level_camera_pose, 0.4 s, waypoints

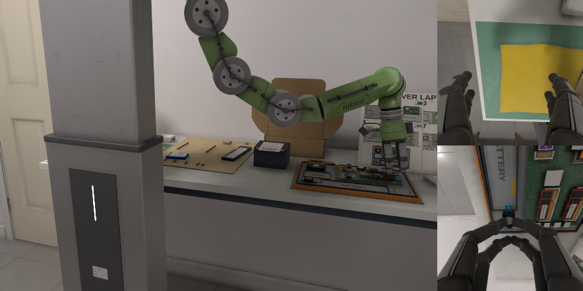R 525 339 998, 18 98 -8, 31 2 95, 6, tips 18 -11 146, 18 11 145, -18 6 146, -18 -4 146. L -474 284 1495, 0 100 0, 96 0 -29, 126, tips 18 74 147, 18 -74 147, -18 -74 147, -18 74 147. Base. Camera 1220, 0 26 96, 100 -1 0
R631585500518598492531502595006t500500500i500500500m500500500r500500500 L381571624500600500596500471126t500500500i500500500m500500500r500500500 B500500500

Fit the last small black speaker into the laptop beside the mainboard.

R639590493519598492531502595000t500509496i500487494m500485493r500515492
